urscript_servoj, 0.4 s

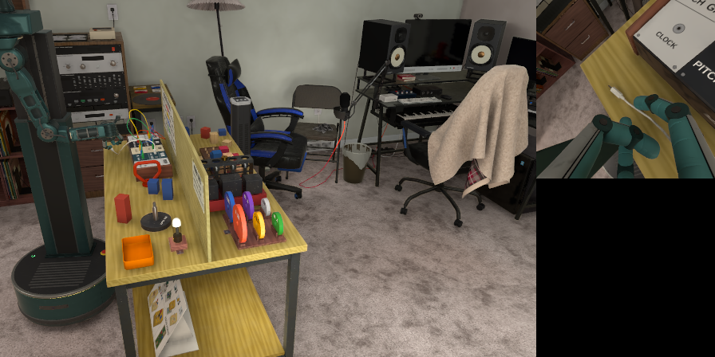R joints -100 8 86 75 -101 73, -169 300 883, -62 -1 -79, 68 50 -54, 32, tips 0 30 106, 19 11 153, -19 11 152. Torso joints 744. Base. Camera 2096 829 1792, -89 12 -45, 12 99 3
servoj([-1.7429, 0.1339, 1.5020, 1.3165, -1.7626, 1.2689])
rq_move(199)
set_thumb([0.000, 0.030, 0.106])
set_index([0.019, 0.011, 0.153])
set_middle([-0.019, 0.011, 0.152])
set_torso([0.744])
set_base([0.000, 0.000, 0.0000])

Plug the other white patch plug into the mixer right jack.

servoj([-1.7695, 0.2010, 1.3565, 1.3756, -1.7129, 1.4371])
rq_move(200)
set_middle([-0.019, 0.011, 0.151])
